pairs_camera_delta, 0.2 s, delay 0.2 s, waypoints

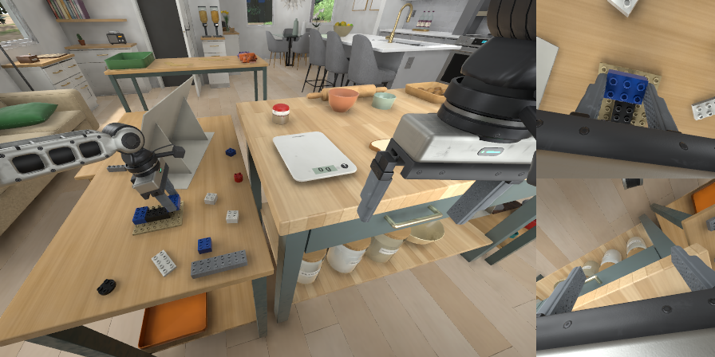R 187 43 249, 0 76 65, -100 -2 2, 110. L -277 63 556, 17 72 68, 26 63 -73, 46. Base. Camera 463, 0 -76 -65

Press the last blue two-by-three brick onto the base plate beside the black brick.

R: position x=+0 y=+0 z=+0 | L: position x=-1 y=+14 z=+12 rotation rx=-0.2 ry=+0.3 rz=+0.2 grip=-10 | base forward=+0 left=+0 turn_left=+0.0
